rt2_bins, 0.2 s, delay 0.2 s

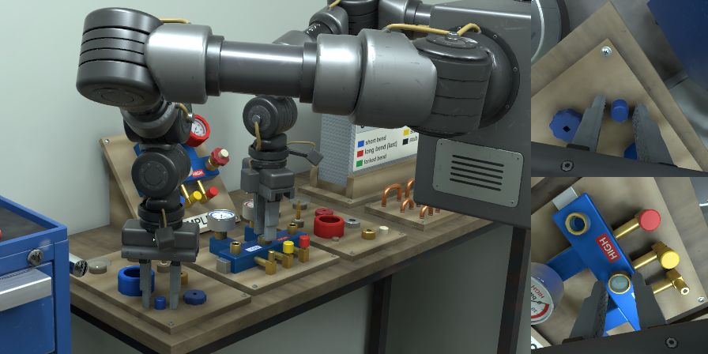R 472 23 52, 0 0 -100, -89 46 0, 28. L 479 292 14, 0 0 -100, 85 53 0, 31. Base. Camera -340 1237 595, 53 -79 -29, -82 -57 4

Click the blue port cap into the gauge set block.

0 128 128 128 128 128 128 191 128 128 128 128 128 128 235 128 128 128
